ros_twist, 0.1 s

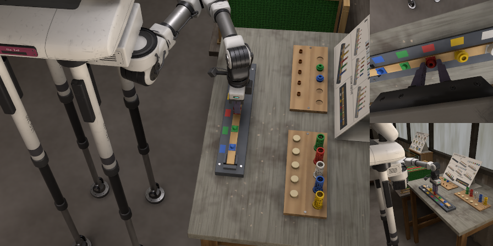R 549 5 940, 0 0 -100, -2 100 0, 28. Base. Camera 683 -1177 2352, -16 60 -78, 98 18 -7

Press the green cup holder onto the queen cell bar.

twist: {linear: {x: 0.022, y: 0.022, z: 0.061}, angular: {x: 0.00, y: 0.00, z: 0.00}}
gripper: {position: 0.028}
cmd_vel: {linear: {x: 0.000, y: 0.000}, angular: {z: 0.00}}
